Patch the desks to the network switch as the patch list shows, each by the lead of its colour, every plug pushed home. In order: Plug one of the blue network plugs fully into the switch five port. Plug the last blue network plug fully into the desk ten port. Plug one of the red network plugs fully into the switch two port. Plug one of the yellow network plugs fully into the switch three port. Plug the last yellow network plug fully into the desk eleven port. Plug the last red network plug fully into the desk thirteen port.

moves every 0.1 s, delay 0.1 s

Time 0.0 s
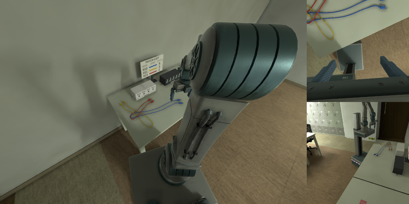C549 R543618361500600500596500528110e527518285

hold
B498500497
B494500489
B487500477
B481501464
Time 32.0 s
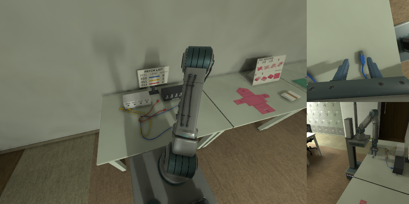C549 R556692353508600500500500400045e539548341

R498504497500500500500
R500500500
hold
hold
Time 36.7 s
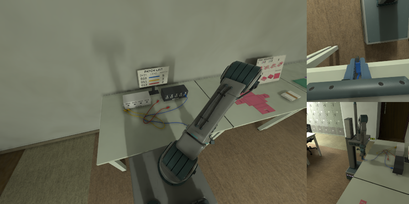C549 R588701324502600493404500473012e578555328

R492501498
hold
R500500500500500500500
hold
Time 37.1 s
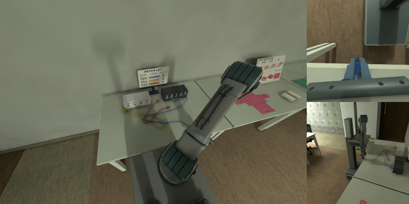C549 R585701324502600493407500464012e578555327

R500499500500500501517
R499498500500500506500
R499498500501500514500
R499500501501501525500
R499501501501503535500e539523479
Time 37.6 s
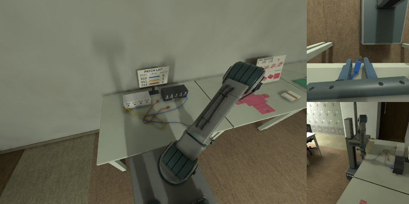C549 R585700324493600494407491464029e580554325

R499501501500506541500
R499501500499508543500
R498501501497508544500
R497500502493508543500
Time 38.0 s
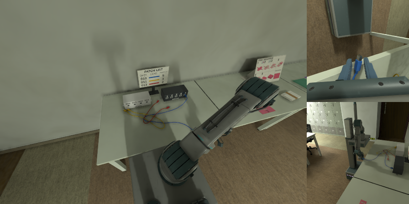C549 R584701324442581497423444471029e597568318

R498500501490507542500e529575495
R498499501488505539500
R498499501490502530500
R498499502493501520500
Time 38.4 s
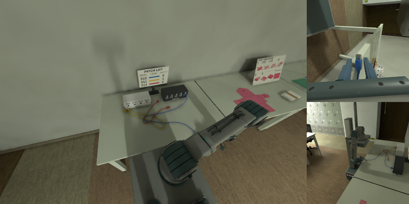C549 R583701325406534497466407487029e609598316

R498500502497501510500
hold
hold
hold
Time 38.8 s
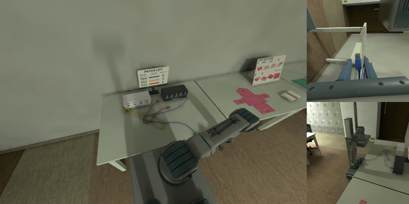C549 R583701325401516497484401493029e611610316

R499500500499502499500
R498500500498504499500
R498499500498506500500
R498500499497507500500e505497489
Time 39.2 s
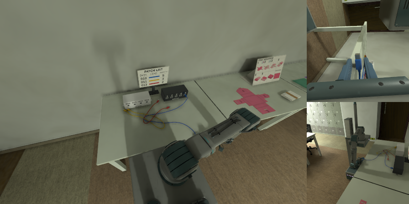C549 R583701325401517499483402495029e611609315

R498500499497506500500
R497500500498505500500
hold
hold
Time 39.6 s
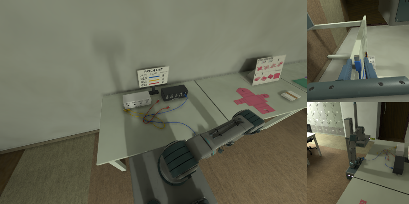C549 R582701325402517507483401500029e612608312

hold
R500500500500500500472
hold
R500500500
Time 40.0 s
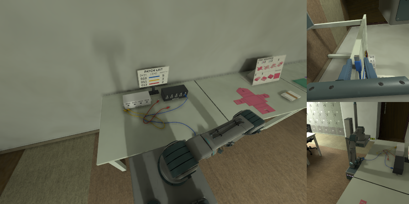C549 R581701325402517508483401501017e613608312

hold
hold
hold
R500496500500500493500
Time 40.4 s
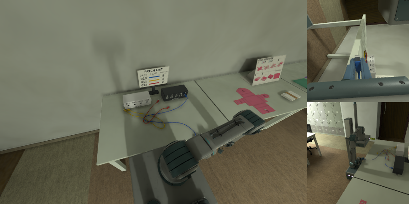C549 R581700325402516508484401500013e613608312

R500490500500500486500
R499479500500500477500
R497473501500498471500
R485474504501488470500
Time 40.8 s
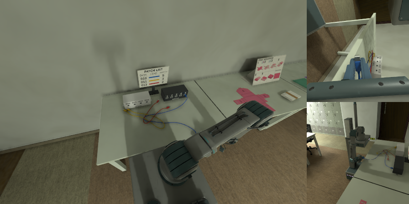C549 R581695325408539508460408500013e609593313

R470481508502478473500
R460488511503471477500
R457492512505468480500
R455494513507467481500
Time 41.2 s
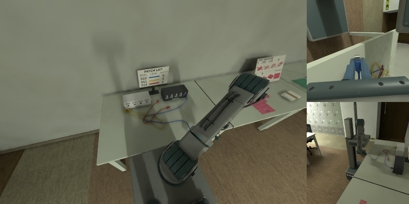C549 R569687329431570485433429478013e590564324

R455494514509467483500e440466519
R455493513511467484500e441469512
R456493513513467486500
R455494514515467488500
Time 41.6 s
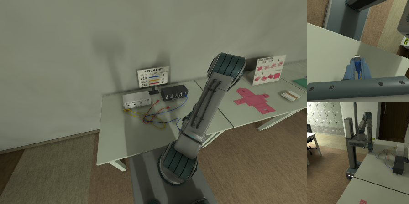C549 R550685335462588470438452438013e564550333

R455494515516468489500
R455494515516468492500
R454494515515467494500
R453495515514466497500
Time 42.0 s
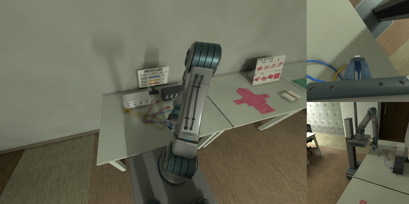C549 R531682341488597479472477407013e540540333

R452495515513466499500
R452496515511466500500
R451497515509465501500
R450498516506465502500
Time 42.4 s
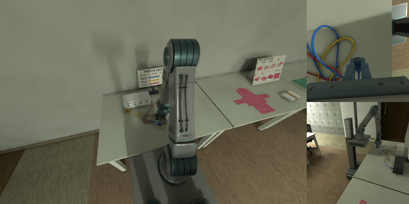C549 R511680348497600494520494402013e521537331

R450498516504465502500
R451499516503465501500
R450499515502465500500
R450500515501465500500e483510507
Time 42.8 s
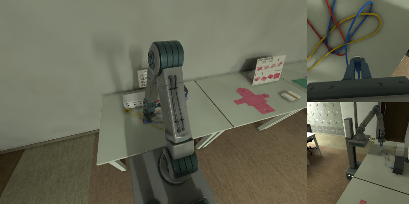C549 R490680355498600498566500425013e509538330

R450500515500465500500e486512510
R451500516500465501500
R450500516501465501500
R452502519501466501500
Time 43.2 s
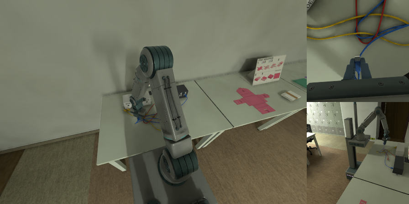C549 R469680361499600497595500468013e502543334

R454504524501468500500
R459509535501472500500
R465514544501477501500
R475518550500484501500
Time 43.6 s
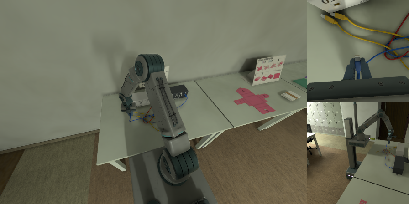C549 R451683373501600498599500512013e496553341

R484518550500490501500
R490514540
R494508527501499500500e500521512
R497503513501500500500
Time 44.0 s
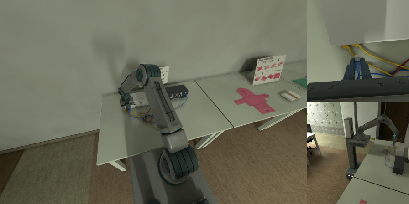C549 R444689391500600497597500525013e494569352

R499501505
hold
hold
R500504504499499500500
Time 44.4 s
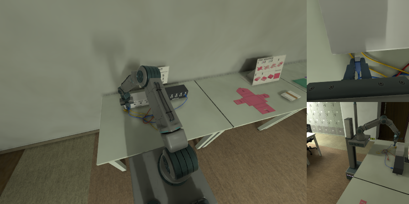C549 R444690394500600498597500525013e494572353

R499508509497498500500
R498507510
R498502508
R498499506
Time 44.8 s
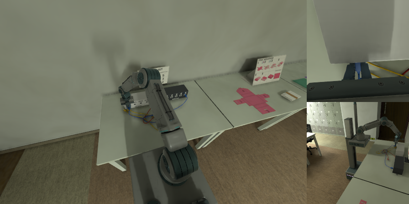C549 R443692397500600495596501526013e494576355

R498500505
R498500507
R497499508
R499500507
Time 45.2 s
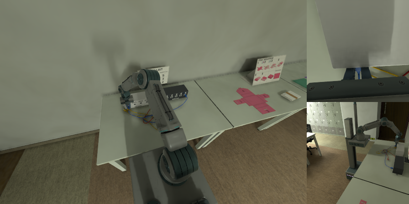C549 R442692399501600495596501527013e494578356

hold
hold
R500500502501500500510
R500500502501500500507
R500500501500500500500
